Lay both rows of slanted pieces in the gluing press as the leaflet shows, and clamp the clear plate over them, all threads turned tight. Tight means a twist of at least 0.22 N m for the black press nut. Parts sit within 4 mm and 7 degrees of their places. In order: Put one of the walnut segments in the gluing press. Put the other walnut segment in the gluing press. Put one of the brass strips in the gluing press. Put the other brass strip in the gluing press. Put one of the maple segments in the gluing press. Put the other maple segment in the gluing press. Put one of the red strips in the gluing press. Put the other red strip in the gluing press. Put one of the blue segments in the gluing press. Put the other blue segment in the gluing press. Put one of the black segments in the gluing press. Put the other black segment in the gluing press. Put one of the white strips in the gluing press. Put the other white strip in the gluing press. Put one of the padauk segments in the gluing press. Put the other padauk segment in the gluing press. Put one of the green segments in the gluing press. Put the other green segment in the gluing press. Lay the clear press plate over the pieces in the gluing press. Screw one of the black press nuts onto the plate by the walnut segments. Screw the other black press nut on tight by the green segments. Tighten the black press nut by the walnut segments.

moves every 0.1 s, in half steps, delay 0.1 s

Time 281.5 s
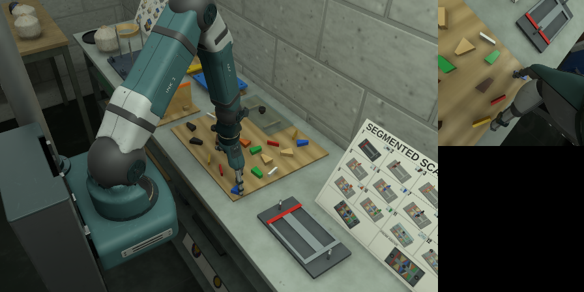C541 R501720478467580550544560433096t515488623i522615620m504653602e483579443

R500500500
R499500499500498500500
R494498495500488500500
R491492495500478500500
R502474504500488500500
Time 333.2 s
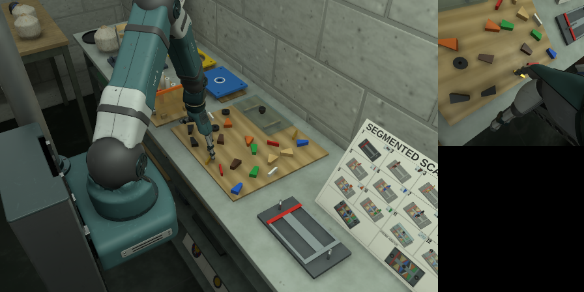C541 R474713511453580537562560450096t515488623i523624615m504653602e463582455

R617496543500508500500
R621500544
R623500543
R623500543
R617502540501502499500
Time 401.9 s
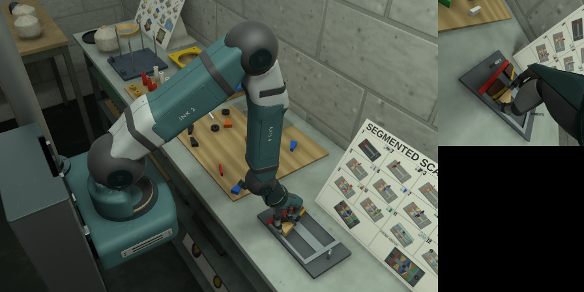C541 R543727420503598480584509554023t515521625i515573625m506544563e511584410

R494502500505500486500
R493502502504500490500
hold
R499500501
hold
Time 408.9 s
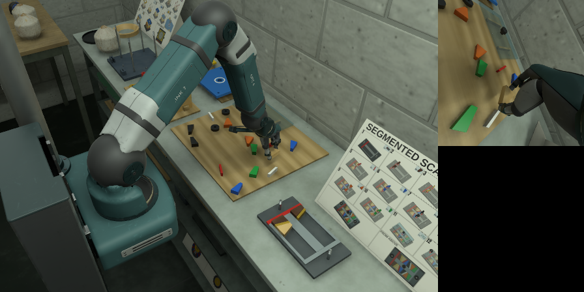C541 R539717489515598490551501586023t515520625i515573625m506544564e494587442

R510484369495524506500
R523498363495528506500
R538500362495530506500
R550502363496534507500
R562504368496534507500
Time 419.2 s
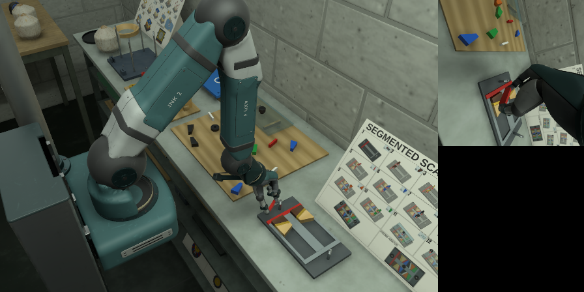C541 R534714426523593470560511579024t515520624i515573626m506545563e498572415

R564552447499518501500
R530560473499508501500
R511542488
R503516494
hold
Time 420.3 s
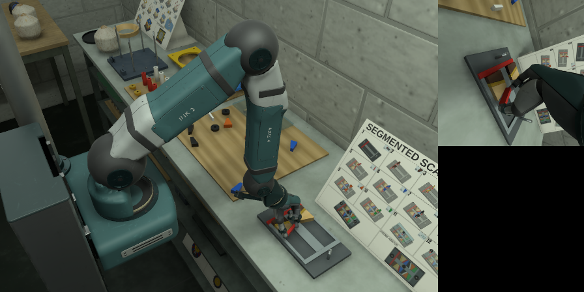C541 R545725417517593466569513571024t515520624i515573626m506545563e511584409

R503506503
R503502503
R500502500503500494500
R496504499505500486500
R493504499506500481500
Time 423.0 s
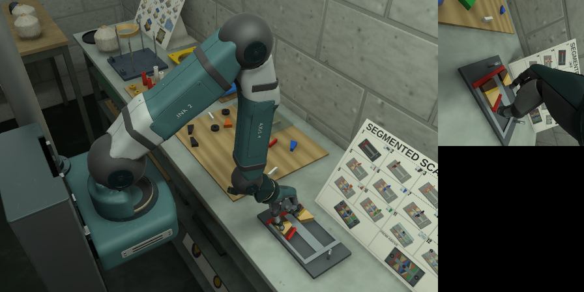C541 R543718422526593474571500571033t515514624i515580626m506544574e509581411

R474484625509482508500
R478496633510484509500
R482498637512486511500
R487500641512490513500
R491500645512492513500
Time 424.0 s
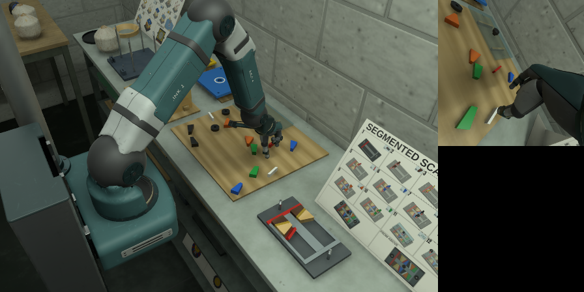C541 R539714493509599494558499582033t515514624i515580626m506544574e493583439

R525522625508504509500
R521536597506502505500
R513552557504502504500
R506548527503502503500
R502526507
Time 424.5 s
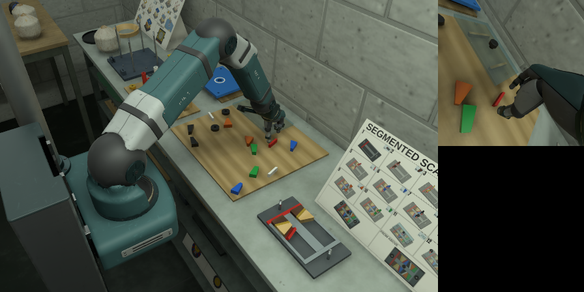C541 R544723518502600497560501580033t515514624i515580626m506544574e494599451

hold
hold
hold
hold
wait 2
R501510499
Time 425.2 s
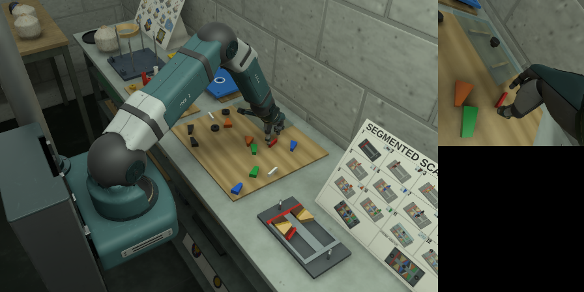C541 R544725518502600498560500580033t515514624i515580626m506544574e495602452

R501520499500500500500
R501522499
R501518499
R500512497
hold
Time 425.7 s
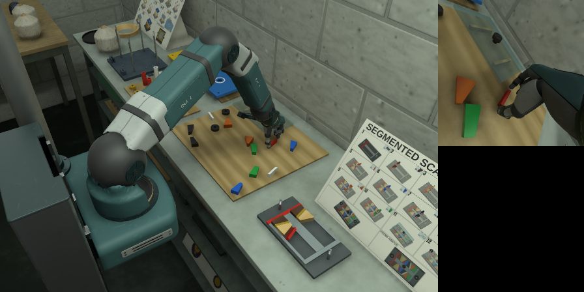C541 R544729518502600498560500580033t515514624i515580626m506544574e496605453

R500500500
hold
Rt500505500i500495500
hold
Ri500494500
Rt500504500i500495500
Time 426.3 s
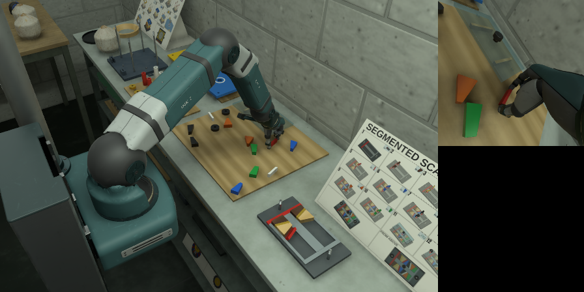C541 R544730518502600498560500580027t515517624i515576626m506544574e496606453

Rt500504500
Rt501503499i501496499
Rt501507499i501492499m500500497
hold
Rt500508499i501491499m500500497
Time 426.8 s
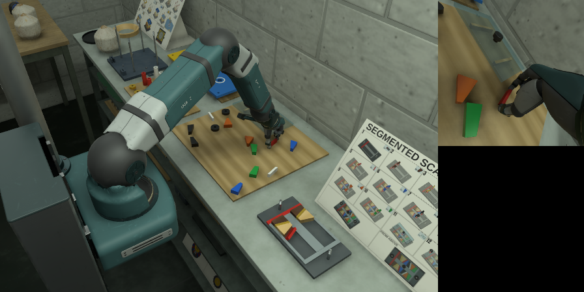C541 R544730518502600498560500580025t515519624i515573626m507544572e496606453

Rt500509499m500500497
Rm500500497
Rm500500497
hold
Ri501491498m500500497
R500494500
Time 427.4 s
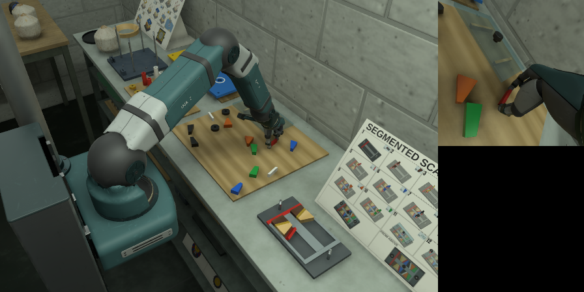C541 R544730518502600498560500580024t515519624i515573626m507544567e496606453

R500468500
R500442492m500501497
R496428462499504501500
R493430427497508503500
R494454396497512503500
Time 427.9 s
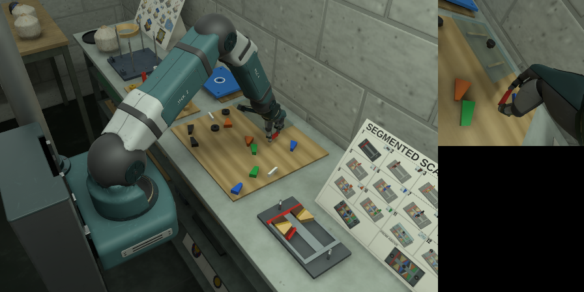C541 R543717512502600498562500579025t515519624i515572625m507545563e494596449

R497480374496516504500
R502496365495518506500
R509500363493520505500
R518502363496522504500
R525502364496526504500
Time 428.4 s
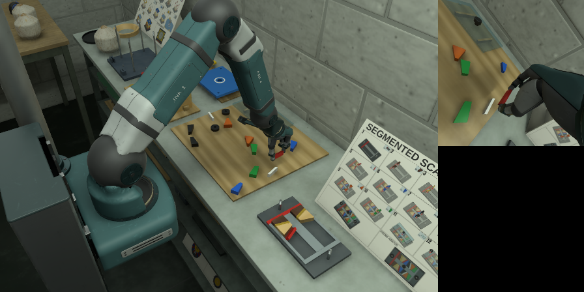C541 R543713479498600495574505568025t515519624i515572625m507545563e495581435

R532502365495528506500
R538502365495528506500
R546500364496530504500
R551504365496532504500
R551518377496530504500
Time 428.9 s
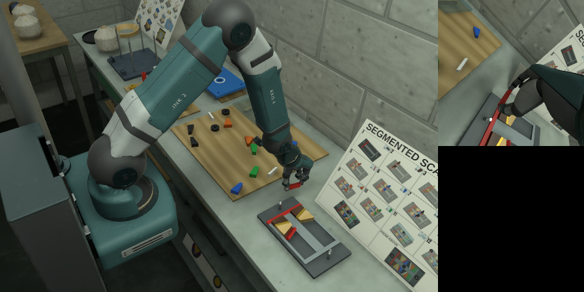C541 R552713444492599493588510546025t515519624i515572625m507545563e501576419

R548536395497526503500
R534554431499516501500
R517560466
R506540487
R501514493
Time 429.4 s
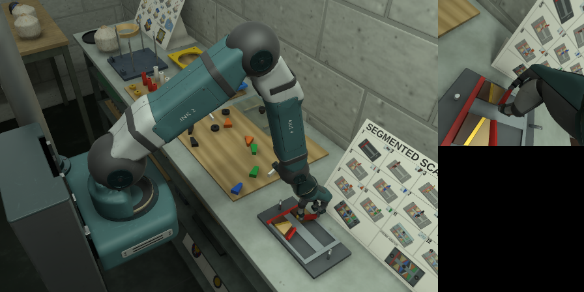C541 R560724426489599493594513531025t515519624i515572625m507545563e512584409

R500502494
R500500497500500500500
hold
hold
R500500500
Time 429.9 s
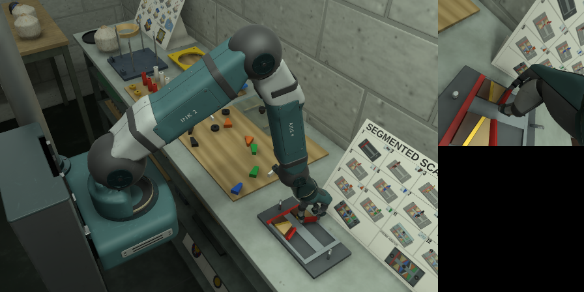C541 R560725426489599493594513531025t515519624i515572625m507545563e513586409

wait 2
R500504503497496500500
R502506504497492500500
R502508504497494500500
R501506501
R501504501
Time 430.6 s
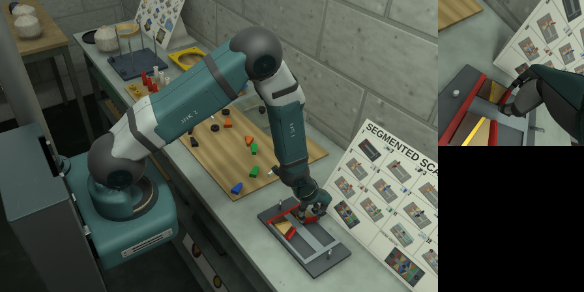C541 R561726426489599491593513534025t515519624i515572625m507545563e513587410

R503502503501500499500
R501502501503500494500
R497502500504500487500
R494502500505500486500
R494504500505500486500
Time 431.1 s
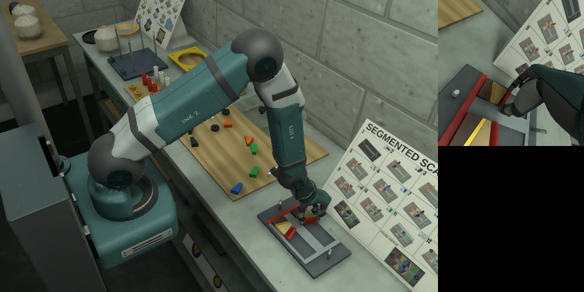C541 R561727427494600492593508535025t515518625i515572625m507545563e514588410

R494502500
R497500503501500496500
R499500501
hold
hold
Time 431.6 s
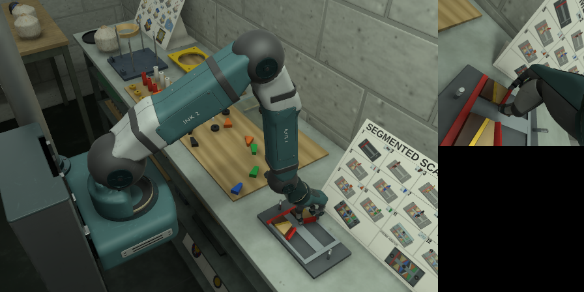C541 R560727427501600495594501535025t515518625i515572625m507545563e514589410

hold
Rt500505499i500496499
Rt500499500i500499500
Rt500498500i500502500
Rt500496500i500504500
Rt500495500i500507500m500499503
Rt500497500m500499506
Rt500499500i500503500
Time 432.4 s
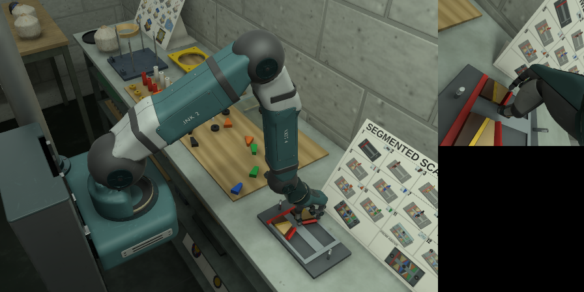C541 R560727427501600495594501535032t515514625i515578625m507544564e514589410

Rt500501500m500500506
Rm500500506
hold
R500484503
R499454504500498500500
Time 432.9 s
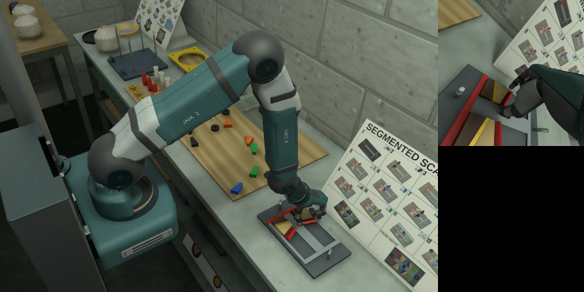C541 R560727427501600495594501535032t515514625i515579625m507543573e514589410

R490438529497490500500
R480442571496478499500
R475462606497468497500
R473484629496462496500
R478498639496460496500
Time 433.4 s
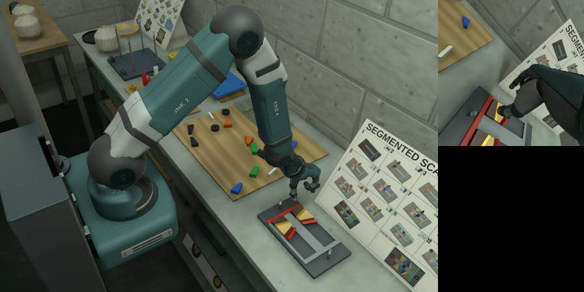C541 R556714444504600492586500551032t515514625i515579625m507544574e505579415

R484500641494460495500
R490500644494462495500
R498500646495464493500
R507502646495468493500
R515502642498472493500
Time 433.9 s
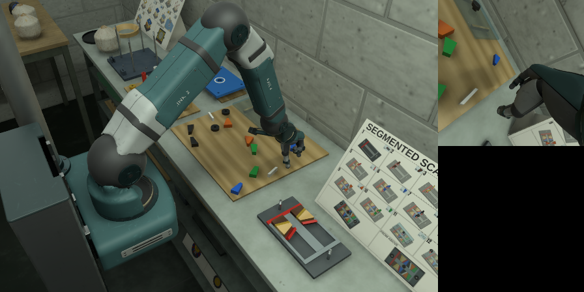C541 R555714481512599489562501578032t515514625i515579625m507544574e500584432

R520510636498476493500
R525522625498478493500
R522538598498484496500
R515554559500492497500
R506548527503496497500
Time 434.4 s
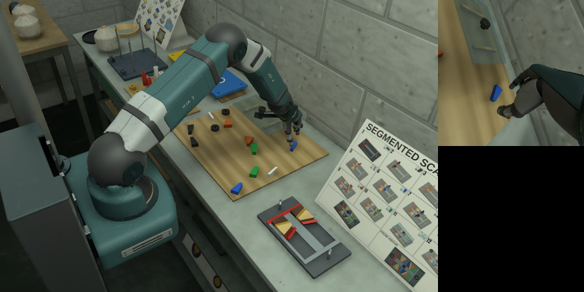C541 R561720511519598489546501589032t515514625i515579625m507544574e500600446

R502524507
R501506501501500499500
R500502500
hold
hold
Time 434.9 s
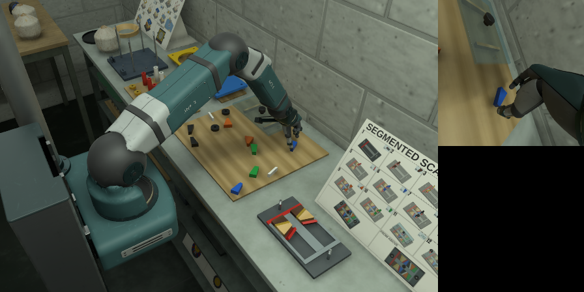C541 R561725513520597490546500589032t515514625i515579625m507544574e501607449

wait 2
R501508499
R503518497500502500500
R501522499
R500518500
R500510500
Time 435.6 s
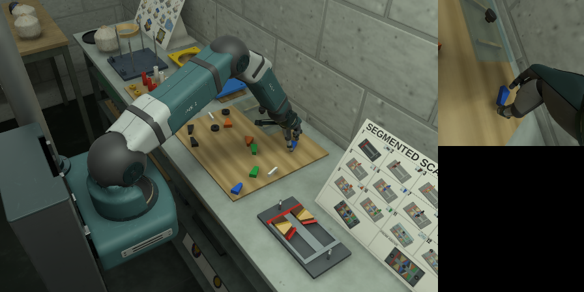C541 R562728513520598490546500589032t515514625i515579625m507544574e501609449

hold
hold
hold
Rt500505500i500495500
hold
Rt500505500i500495500
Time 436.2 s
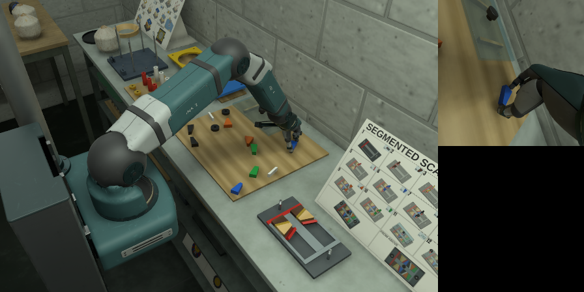C541 R562729513520598490546500589029t515516625i515577625m507544574e502611449

Rt500504500i500495500
Rt500501500i500499500
Rt500504499i500496499
Rt501508499i501493499m500500497
hold
Rt500508499i501492499m500500497
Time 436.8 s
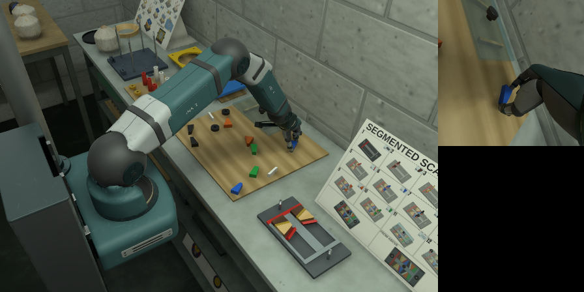C541 R562729513520598490546500589023t515520624i515573625m507544572e502611449

Rm500500497
Ri501491499m500500497
Rm500500497
hold
Rm500500497
R500486500
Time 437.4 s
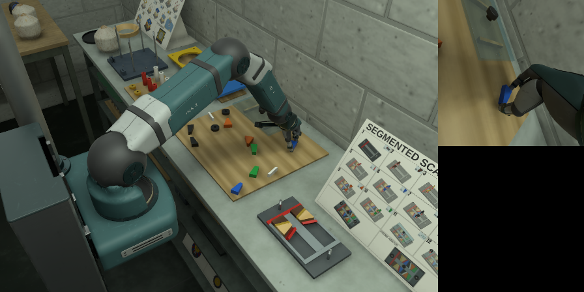C541 R562729513520598490546500589023t515520625i515573626m507544567e502611449

R499458499
R492434482499502501500m500501497
R481424456
R470438425496504502500
R463466397496506502500
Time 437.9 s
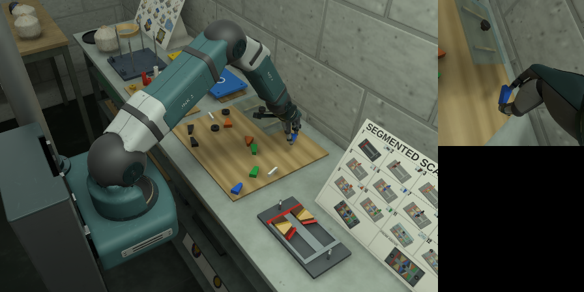C541 R559716507519598489547500588023t515520625i515572626m507545563e499598446

R462488383496508502500
R465498377495510503500
R470500374495512503500
R476500371495514503500
R480500369495518503500
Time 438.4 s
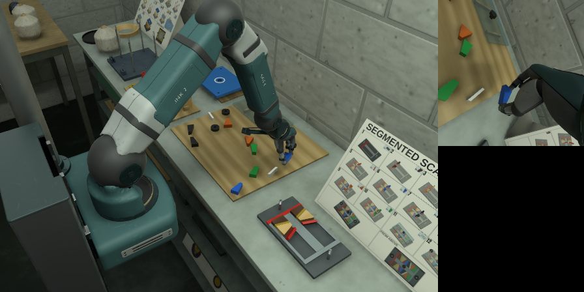C541 R549713475517597484555504583023t515520625i515572626m507545563e497582434

R486502369495520503500
R491502369493522505500
R497500366493524505500
R502500365495526503500
R508502365496528502500t501508498
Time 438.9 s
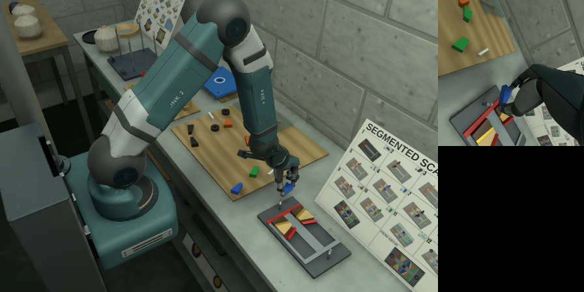C541 R545713441510597478570509571023t515520625i515572626m507545563e499574419

R513512372497528503500
R513528383497528503500
R512546412497520503500
R509558451499510501500
R505548480
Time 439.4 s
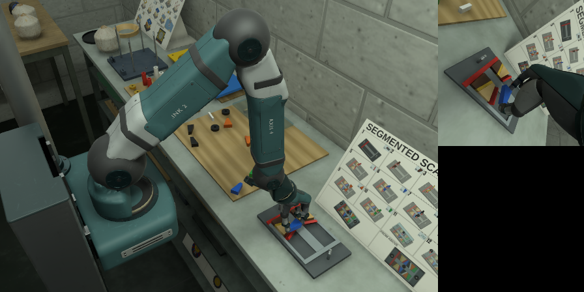C541 R547720414502597475584512554023t515520624i515572626m507545563e506577405

R502524491
R501506493500500500500
hold
R500500500500500500500
hold
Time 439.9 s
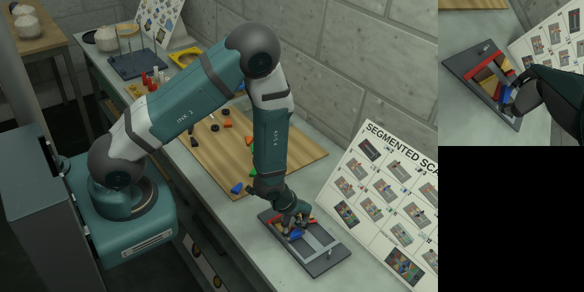C541 R547725412502597474584512553023t515520624i515572626m507545563e511582404

hold
hold
R504500496500500497500
R507502490
R505508491500502497500
R503512497
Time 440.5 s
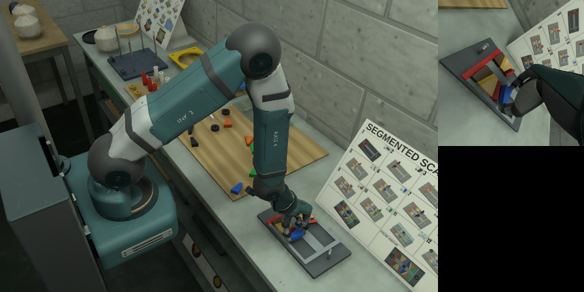C541 R548725411503597474584511553023t515520624i515572626m507545563e512583404

R503508500
R503504503
R500502500501500493500
R496502499502500486500
R494504500503500484500
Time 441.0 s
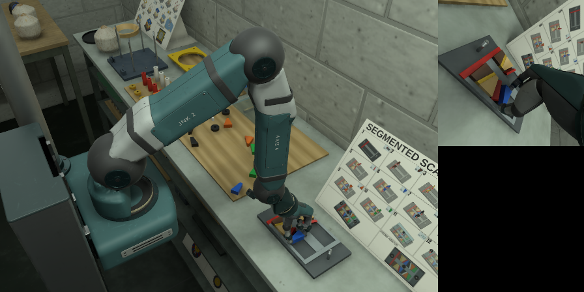C541 R549727411506597475585509552024t515520624i515572626m507545563e513585404

R493504502503500484500
R493502502
R495500503501500496500
R497498503
R497498503
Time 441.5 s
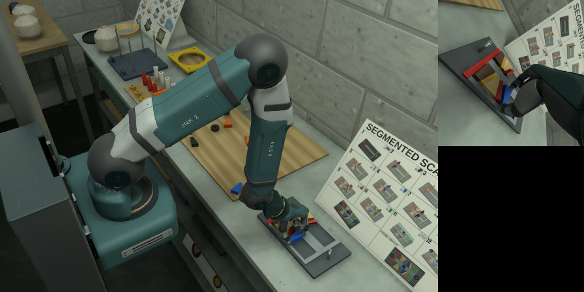C541 R548727412516596477585498553024t515520624i515572626m507545563e515588405

R497496503
hold
R499496501501500501500
R497494503
R499494504
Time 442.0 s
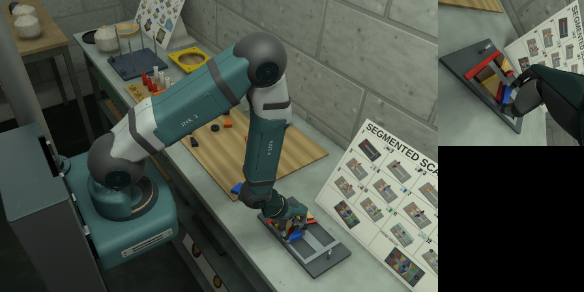C541 R547726412516596478585498552024t515520624i515572626m507545563e515587405

R499496504
R497498506t502508499
R496498504501500501500
R496498504
hold
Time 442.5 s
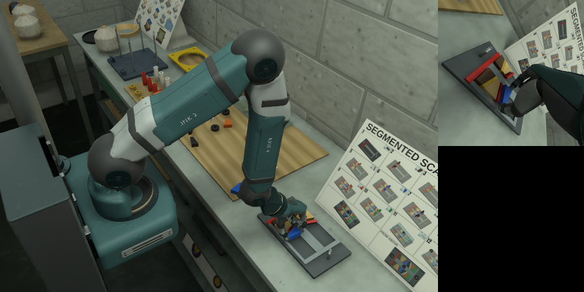C541 R547725414515596478585498553024t516520624i515572626m507545563e514586406

R499500501
hold
hold
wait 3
Rt499508499
hold
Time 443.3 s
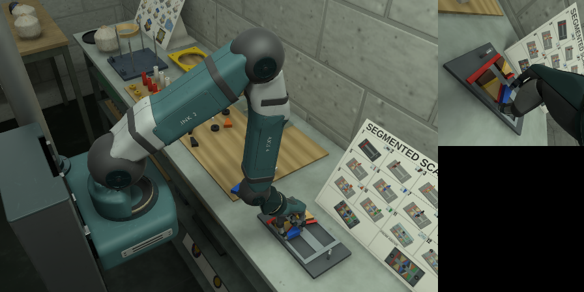C541 R546725414515597479585498553024t517520624i515572626m507545563e514586406

hold
R504504501495498514500
R507508501491496525500
R506506503492496517500
R503502503
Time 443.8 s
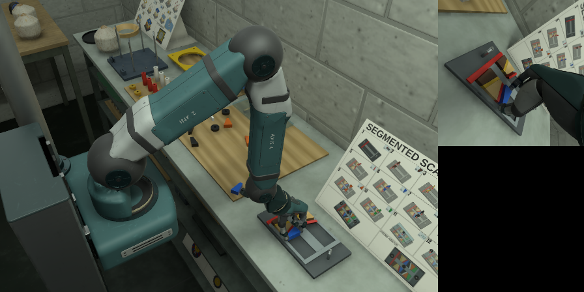C541 R547726414506597476584508554024t515520624i515572626m507545563e513585406

R501500501501500493500
R497502500504500487500
R494504500503500484500
R492502500503500484500
hold
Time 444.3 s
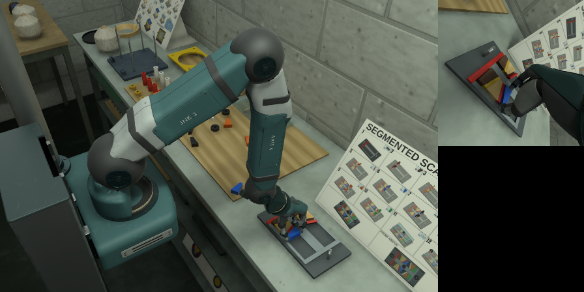C541 R547727414512597477584503555024t515520624i515572626m507545563e514586407

R496500502501500496500
hold
hold
hold
Rt501504500i501496499
